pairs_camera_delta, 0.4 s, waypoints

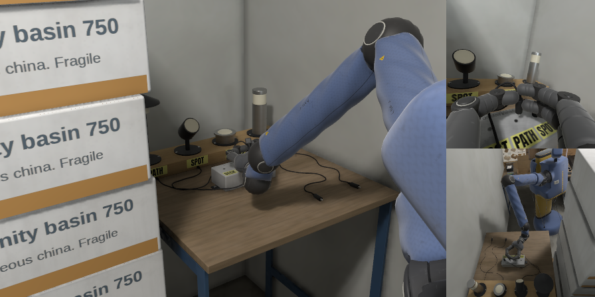R 83 -6 1547, -4 -37 93, 99 -14 -1, 0, tips 0 -14 159, 15 3 160, -15 13 161. Base. Camera 671, -2 -93 -37

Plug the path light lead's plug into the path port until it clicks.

position x=+1 y=+8 z=+0 rotation rx=-1.6 ry=-1.7 rz=+4.4 thumb thumb_x=+0 thumb_y=+5 thumb_z=-3 index index_x=+0 index_y=-4 index_z=-2 middle middle_x=+0 middle_y=-7 middle_z=-3 | base forward=+0 left=+0 turn_left=+0.0
